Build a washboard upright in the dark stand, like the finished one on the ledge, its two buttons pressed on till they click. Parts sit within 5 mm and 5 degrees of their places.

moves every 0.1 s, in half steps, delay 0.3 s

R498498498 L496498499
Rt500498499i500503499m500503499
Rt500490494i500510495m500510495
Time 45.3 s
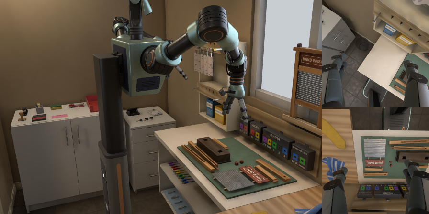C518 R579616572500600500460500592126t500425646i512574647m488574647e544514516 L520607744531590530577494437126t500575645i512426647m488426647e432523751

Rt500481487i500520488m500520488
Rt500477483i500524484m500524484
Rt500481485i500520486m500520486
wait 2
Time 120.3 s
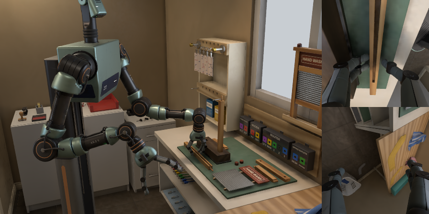C518 R497657507556579476582444510126t500420642i512579644m488579644e386626522 L542694641493598518406500467027t500522646i512479647m488479647e468625646

hold
L501498502
Rt500506503i500494502m500494502 L502498504t500496500i500504500m500504500
R499496507504500500500t500514503i500486502m500486502 L502498504t500495500i500505500m500505500
R501496515512502501500 Lt500495500i500505500m500505500
R505492529521502503500t500508501i500489501m500489501 L498488501i500505500m500505500
R508492540531502505500t500504500i500488500m500488500 L498474501t500493497i500505498m500505498
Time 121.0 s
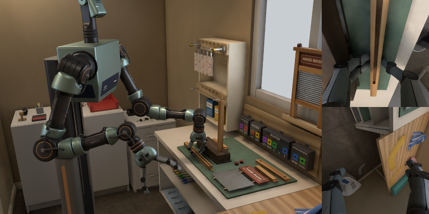C518 R497657508556579477582444509126t500425645i512573646m488573646e386626522 L542694641494598518406500467022t500520646i512482647m488481647e469625646

R510490548537502507500t500507500i500488500m500488500 L500452500t500478490i500516493m500516493
R509490551539504508500t500507500i500488500m500488500 L496434495497498499500t500465480i500526487m500526487
R508488554540504509500t500507500i500488500m500488500 L488428479491496500500t500462476i500529485m500529485
R508488554540502509500t500507500i500488500m500488500 L475434461484494499500i500530485m500529485
R507486552540502509500t500508500i500488500m500488500 L462446436470492499500m500530485
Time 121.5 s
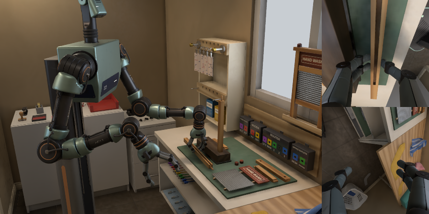C518 R500656518552585498585448492098t500439646i512554647m488554647e393627519 L543686641494598518406500467016t500517645i512484646m488484646e468626646

R508484554541502511500t500509500i500488500m500488500 L451454413456490501500t500464477i500530484
R507484552539502512500t500510500i500488500m500488500 L448460401445494506500
R509482551539500512500t500510500i500489500m500489500 L446464397438500510500
R509482551539502512500t500510500i500495500m500495500 L449466403435506512500
R508480549539502512500t500509500i500496500m500496500 L453466412434510514500
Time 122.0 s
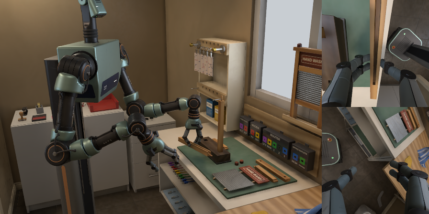C518 R502652533544586527589463474069t500450646i512537647m488537647e401629516 L533672622493599487408489462015t500516645i512484646m488484646e460628644

R507480548537502513500t500511500 L457468425434514514500
R507478548538502515500t500501500 L454470433434518514500
R507476548537502513500t500510498i500490498m500490498 L455470444435520512500
R505476547537500513500t500504500i500499500m500499500 L457470452435518509500
R506476544538500515500t500505500 L453472458434516505500
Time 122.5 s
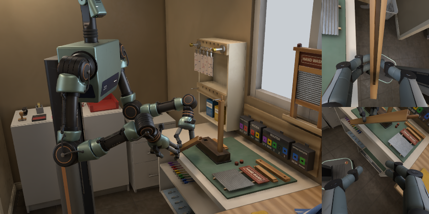C518 R504647546535576555592485463049t500464646i512530647m488530647e409630516 L520664599478575437408462487015t500516644i512484646m488484646e455630650

R506476544538502515500t500502501 L457476465436514502500
R505474542538502515500 L463480474448510498500
R504474540538500515500t500501500 L468486480459506498500
R503474539537500513500 L475490485471504496500
R502476537536500514500 L483494493483502497500
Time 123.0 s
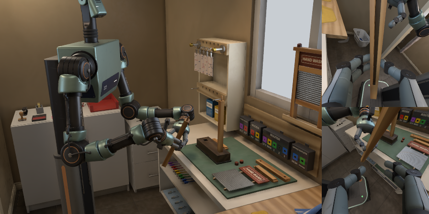C518 R506641558527557577591510461042t500469646i512528647m488528647e415631519 L509656588465532412410461521015t500516644i512484646m488484646e452632653

R502482532530500512500 L492496497490502498500
R501486526522500509500 L496498500
R500490518514500506500
R498492510508500503500
R497496504505500502500
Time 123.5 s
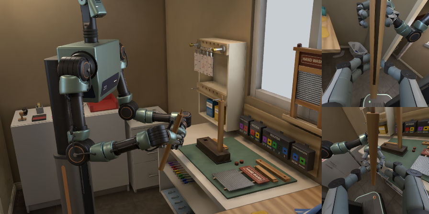C518 R507636567521536591589531467042t500470646i512529647m488529647e418632524 L506655586464519409410467529015t500516644i512484646m488484646e450632653

R498498501
R498498501
hold
hold
hold
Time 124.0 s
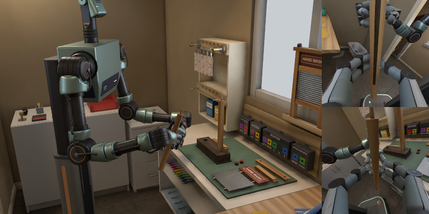C518 R507635568521532593588534468042t500470646i512529647m488529647e418632525 L506655586464519409410467529015t500516644i512484646m488484646e450632653

hold
R499498503 Lt500465478m500530484
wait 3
R498500505499502498500t500502500i500499500m500499500
R499502512t500511497i500492498m500492498
R502508523502504499500t500504500i500497500m500497500 L498498501
R504512531504504500500t500510498i500493499m500493499
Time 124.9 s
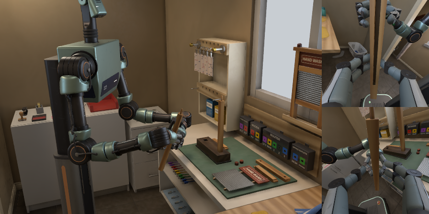C518 R508635569521532592588534468042t500470646i512529647m488529647e418632525 L506655586464519409410467529015t500516644i512484646m488484646e450632653

R505514538504504498500t500519493i500485496m500485496
R505512538502504499500t500503500i500497500m500497500
R505510529502504499500t500493502i500504501m500504501
R503506521t500485505i500509503
R501502511t500487503i500505501
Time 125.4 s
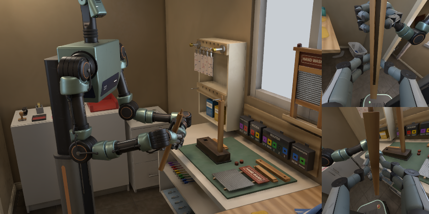C518 R509637576524530592588534466013t500487642i512517644m488517644e417633535 L506655586464519409410467529015t500516644i512484646m488484646e450632653

R497500504500502500500t500495501
Rt500499500
Rt500505499i500496500m500497500
Rt500506499m500496500
Rt500505500i500496500
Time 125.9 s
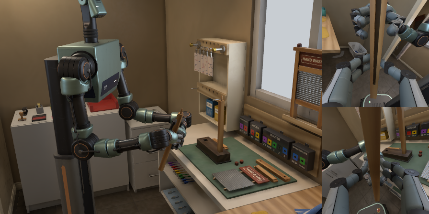C518 R510639579526529592587534465034t500473646i512524646m488524646e417633539 L506655586464519409410467529015t500516644i512484646m488484646e450632653

Rt500504500i500495500m500496500
Rt500504500i500495500m500496500
Rt500505500m500496500
Ri500495500m500496500
Rt500499500i500501500m500496500
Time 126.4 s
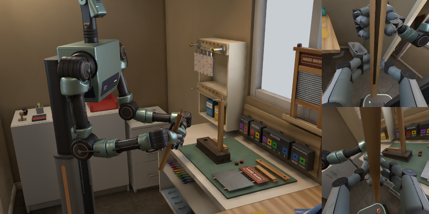C518 R510639579526529592587534464023t500479645i512519646m488519646e417633539 L506655586464519409410467529015t500516644i512484646m488484646e450632653

Rt500514495i500489496m500490497
Rt500528485i500478490m500480491
Rt500538476i500470484m500472485
Rm500472485
Ri500470484m500471485
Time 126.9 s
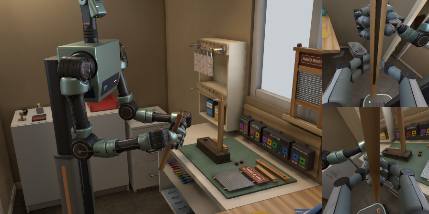C518 R510639579526529592587534464017t500482645i512516646m488516646e417633539 L506655586464519409410467529015t500516644i512484646m488484646e450632653

Rt500535478
hold
Lt500472485i500524489m500524489
Lt500490496i500509497m500509497
Lt500501500i500499500m500499500
Lt500502500i500498500m500498500
Lt500503500i500497500m500497500
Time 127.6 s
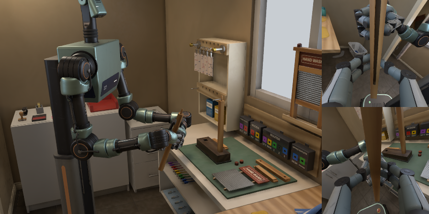C518 R510639579526529592587534464015t500483644i512516646m488516646e417633539 L506655586464519409410467529016t500517645i512484646m488484646e450632653

Lt500503500i500496500m500496500
Lt500506500i500493500m500493500
Li500495500
Lm500496500
hold
Li500499500
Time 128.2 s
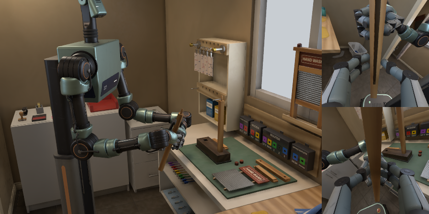C518 R510639579526529592587534464015t500484644i512516646m488516646e417633539 L506655586464519409410467529029t500523645i512477646m488478646e450632653

hold
L499498503
L504494518
L511492537502500499500
R497498499 L520490555505500496500
R496500497499504503500 L525490566509500491500
R489504487497514508500 L524496568519498480500
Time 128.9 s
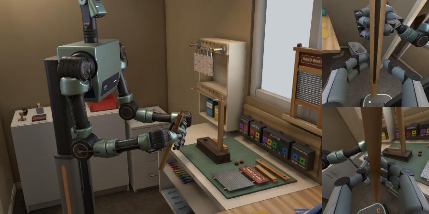C518 R510639579526529592587534464015t500484644i512516646m488516646e417633539 L507654588464519409410467529034t500525645i512475646m488475646e451632656

R481510478496524515500 L520502564529498468500
R468516466495538522500 L514508562539498457500
R461522457495548527500 L511514559544498452500
R455526448494554529500 L509516560545496451500
R452530443495558531500 L511514564545496451500
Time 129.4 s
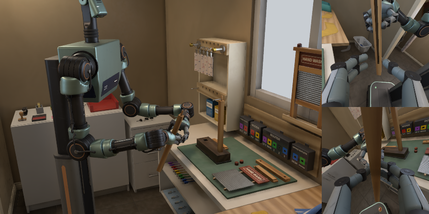C518 R508641576535533588579540453015t500484644i512516646m488516646e407633537 L514654605470540414405479523034t500525645i512475646m488475646e451631669

R450534438495560531500 L513512567545496451500
R449534436494560529500 L511510568545496451500
R446534430496560529500 L512506570546496453500
R442534426497562526500t500535479m500470484 L512502574548496452500
R437534420498564523500 L511498579548494452500
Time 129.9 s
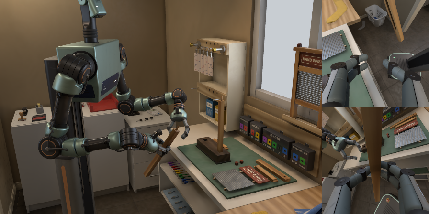C518 R497649560562551560533553422015t500484644i512516646m488516646e379625532 L517659622500579438403514518034t500525645i512475646m488475646e441630678

R432534419497566521500 L510494580548494452500
R428538419498566519500 L509490582549494454500
R430538425501562515500 L507490579546496458500
R438534437501552511500 L505492566541498465500
R449530449502542508500 L505494551533498473500
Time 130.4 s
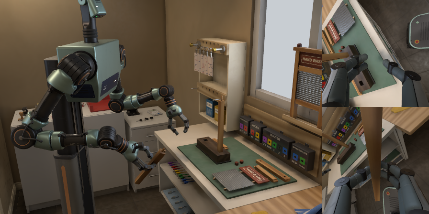C518 R481659540572566520475552418015t500484644i512516646m488516646e359610528 L522659643538589476415544527034t500525645i512475646m488475646e426628683

R463522465503530505500 L504494536523498482500
R478514477502520504500 L501496521514498489500
L501498511
R496502497
hold
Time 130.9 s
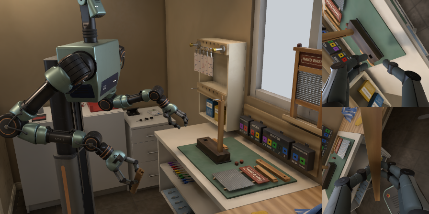C518 R468666526570571495444551435015t500484644i512516646m488516646e351601527 L523657657560580501427554541034t500525645i512475646m488475646e415626683

L500500500500500500500
hold
hold
R502500499 L500500500
L502502499
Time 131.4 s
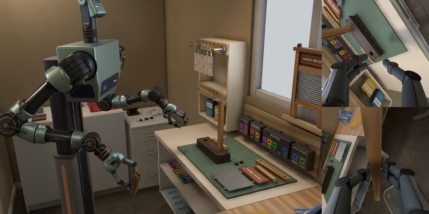C518 R467667525569572493442550436015t500484644i512516646m488516646e351601528 L524657658561579503427555541034t500525645i512475646m488475646e415626683

R502500499
hold
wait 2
B501502502
B501509508
B501518517
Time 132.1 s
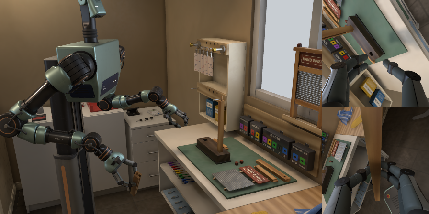C518 R468667525569572493442550436015t500484644i512516646m488516646e352602527 L524657658561579503427555541034t500525645i512475646m488475646e415626682

B501528526
B501537535
B501547543
B500553549
B500561557
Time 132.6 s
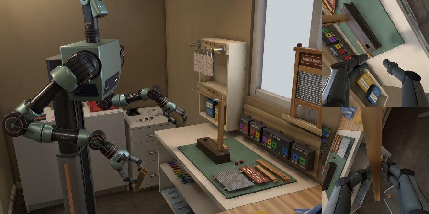C518 R475667539569572499446550432015t500484644i512516646m488516646e359602534 L522657676561579508424555536034t500525645i512475646m488475646e411626693

B500565561
B500569565
B499571567
B499573569
B499573569
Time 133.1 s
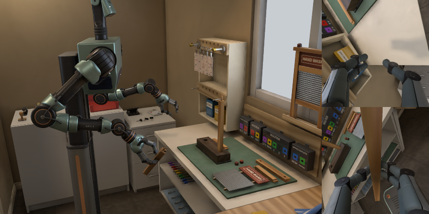C518 R491667585568572512461550423015t500484644i512516646m488516646e378602556 L508657729558579520419555520034t500525645i512475646m488475646e397626723

B500571567
Ri500470485m500469483 B500568564
B500563560
B500559556
B500551549
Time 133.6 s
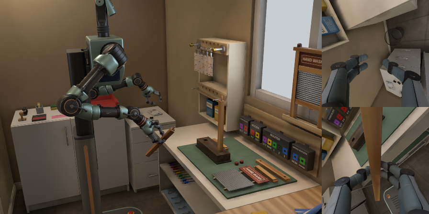C518 R496667644563572528481550415015t500484644i512516646m488516646e393602588 L478658787552579533416555500034t500525645i512475646m488475646e371626754

L499496494 B500544542
B501535533
B501527525
B501517516
B500508508
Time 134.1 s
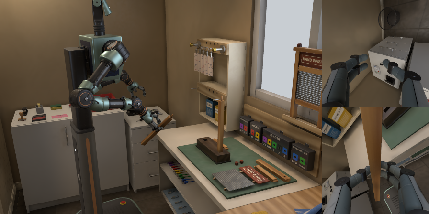C518 R490667684558572538496550413015t500484644i512516646m488516646e399602611 L449658822545579541418555485034t500525645i512475646m488475646e350626770

hold
hold
hold
hold
hold
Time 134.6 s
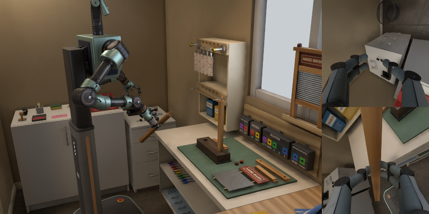C518 R489667690556572540498550413015t500484644i512516646m488516646e400602615 L443657827544579543418555483034t500525645i512475646m488475646e346626773

hold
R500508500e500508500 L500508500e500508500
R501524498e500524500 L501522498e500524500
R501540498e499540502 L501540498e501538498
R500548500e496546505 L500550500e499544496
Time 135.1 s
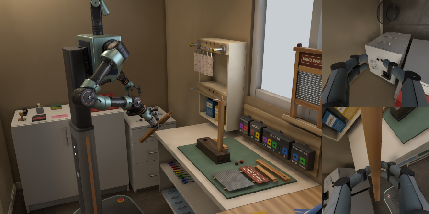C518 R489667690556572540498550413015t500484644i512516646m488516646e400602615 L443658827544579543418555483034t500525645i512475646m488475646e345627773

R499548502e496546505 L500550500e499544496
R499544502e499544502 L498546501e499542498
R498540499e501540498 L498540499e499542502
R499530498t500534480m500469482e505536491 L500528500e500542508
Re505520491 Le500526506
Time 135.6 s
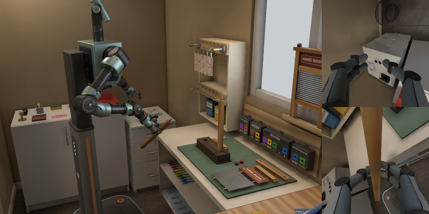C518 R489680690557572540498550414015t500484644i512516646m488516646e400613616 L443670827544579543418555483034t500525645i512475646m488475646e346637772

L500502500
L500498500
hold
hold
R497502495492496500500
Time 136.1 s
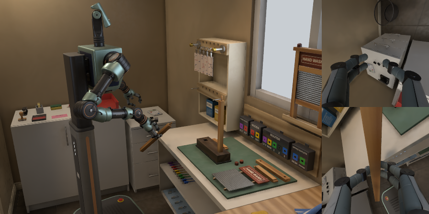C518 R489683690556572540498550413015t500483644i512515646m488516646e400618615 L443674827544579543418555483034t500525645i512475646m488475646e345643773

R495506488484488498500
R490512475469478498500
R487516463455470496500
R491516456447466496500
R494514453445464497500
R506510450443462497500
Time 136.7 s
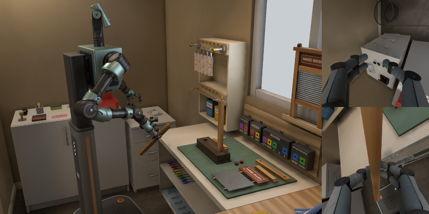C518 R488686686553577535509535407015t500483644i512515646m488515646e401617613 L443674827544579543418555483034t500525645i512475646m488475646e345643773

R517506447441462496500
R532498445441466496500
R549490443437470495500
R574476444438478491500
R594464447441486488500
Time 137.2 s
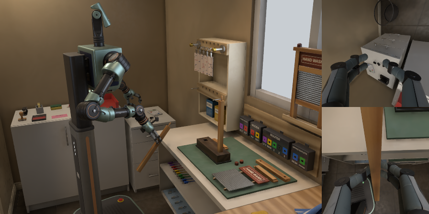C518 R489689672549587509541487410015t500483644i512515646m488515646e407620612 L443674827544579543418555483034t500525645i512475646m488475646e345643773

R607452457450500484500
R615442466460512479500
R617430476472522474500
R613424481481528470500
R607418488490534468500
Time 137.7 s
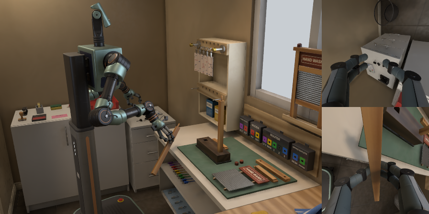C518 R511681658557578474547443433015t500483644i512515646m488515646e424633618 L444674827544579543418555483034t500525645i512475646m488475646e345643773

R604412491498538464500
R599406494505542460500
R592404496510546455500
R581404500517546455500
R572404503519546453500
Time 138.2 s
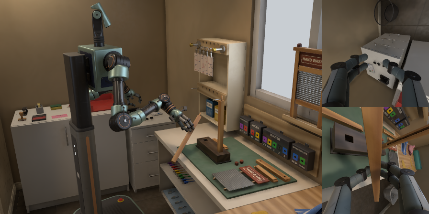C518 R540659654564556448509427432015t500483644i512516646m488515646e448642633 L444674827544579543418555483034t500525645i512475646m488475646e345643773

R560406506521546454500
R551414510522546452500
R539420515524546453500
R528430520523544454500
R516440531523546454500
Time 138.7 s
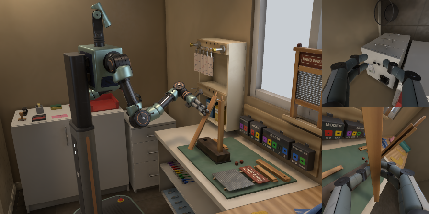C518 R560635654558541430453447430015t500483644i512516646m488515646e471642653 L444674827544579543418555483034t500525645i512475646m488475646e345643773

R501458540520546458500
R482482549515544463500
R468504555509540469500
R466520547503528482500
R471522531501518490500
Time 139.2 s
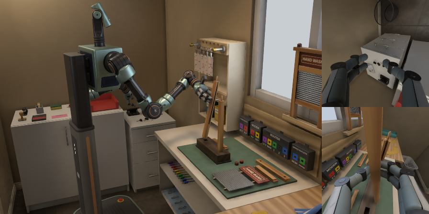C518 R565621661541537416413487452015t500483644i512515646m488515646e482637676 L444674827544579543418555483034t500525645i512475646m488475646e345643773

R484518512
R494512500
R499508496
R499504498
hold
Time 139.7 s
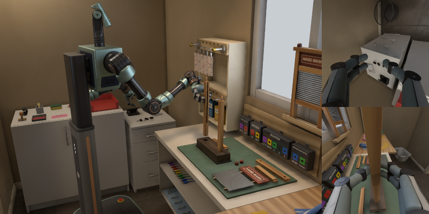C518 R558625670529534411405499469015t500483644i512515646m488515646e479637685 L444674827544579543418555483034t500525645i512475646m488475646e345643773

hold
hold
hold
hold
hold
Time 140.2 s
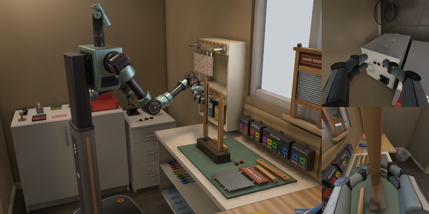C518 R558626670529534411405499469015t500483644i512515646m488515646e479637684 L444674827544579543418555483034t500525645i512475646m488475646e345643773

R497498497
R495498495
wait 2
R498496499
hold
R498498499
R498502499
R498506499498500499500
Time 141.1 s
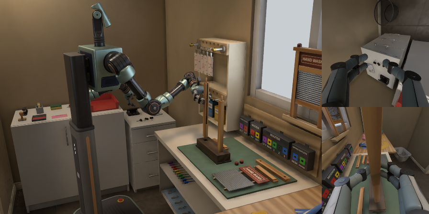C518 R558626669529534411405499469015t500483644i512515646m488515646e478637684 L444674827544579543418555483034t500525645i512475646m488475646e345643773

R496510499
R496514499498500499500
R498516499499500498500
R498518499
R498520499498500499500
